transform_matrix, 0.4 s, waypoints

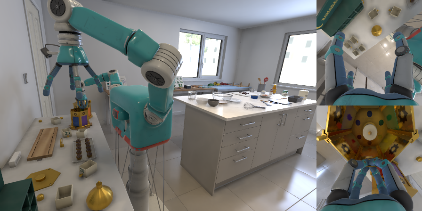R 229 -659 150, -1 -2 -100, 15 -99 2, 2, tips 0 -8 122, 8 0 122, 0 7 122, -7 0 122. L 378 317 483, 0 0 -100, 0 -100 0, 126, tips 0 73 123, 73 0 123, 0 -73 123, -73 0 123. Base. Camera 433 845 577, -54 -80 -27, -83 55 4
right matrix: 0.989 0.150 -0.013 0.229 0.149 -0.989 -0.023 -0.659 -0.016 0.020 -1.000 0.150; gripper: 0.002; thumb: 0.000 -0.008 0.122; index: 0.008 0.000 0.122; middle: 0.000 0.007 0.122; ring: -0.007 0.000 0.122
left matrix: 1.000 0.000 0.000 0.378 0.000 -1.000 0.000 0.317 0.000 0.000 -1.000 0.483; gripper: 0.126; thumb: 0.000 0.073 0.123; index: 0.073 0.000 0.123; middle: 0.000 -0.073 0.123; ring: -0.073 0.000 0.123
base: 0.000 0.000 0.000

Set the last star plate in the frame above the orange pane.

right matrix: 0.989 0.149 -0.014 0.229 0.149 -0.989 -0.022 -0.660 -0.017 0.019 -1.000 0.155; gripper: 0.009; thumb: 0.000 -0.013 0.121; index: 0.012 0.000 0.122; middle: 0.000 0.012 0.122; ring: -0.012 0.000 0.122
